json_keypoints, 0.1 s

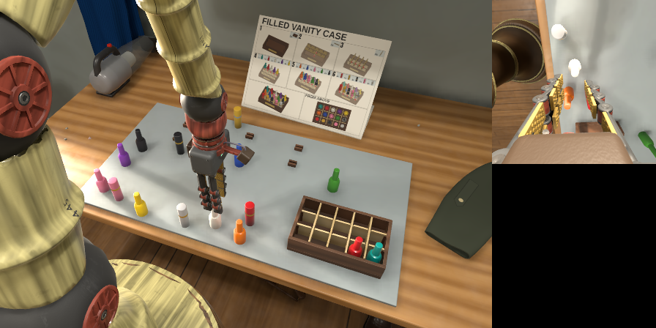R 442 74 130, 1 -2 -100, 99 10 0, 36. Base. Camera -22 -247 820, 61 32 -72, 45 -89 -1
{"arm": {"points": [441.4, 76.3, 250.1, 414.0, 71.2, 130.1, 470.0, 76.9, 130.2]}, "base": [0.0, 0.0, 0.000]}

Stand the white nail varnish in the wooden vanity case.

{"arm": {"points": [439.4, 87.0, 246.5, 411.6, 83.6, 126.5, 467.7, 89.2, 126.6]}, "base": [0.1, 0.0, 0.000]}
